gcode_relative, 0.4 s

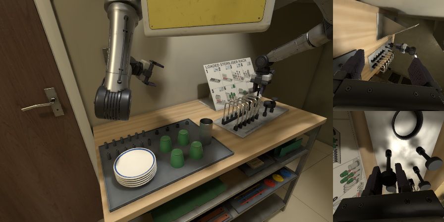R 497 -313 118, 0 0 -100, -59 -81 0, 30. L 277 248 266, 65 -61 -45, 24 -39 89, 94. Base. Camera -529 -30 474, 86 25 -45, 25 -97 -6

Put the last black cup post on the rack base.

T1 G91 G1 X0.2 Y-0.1 Z-9.7 A0.0 B0.0 C0.0 S25.7
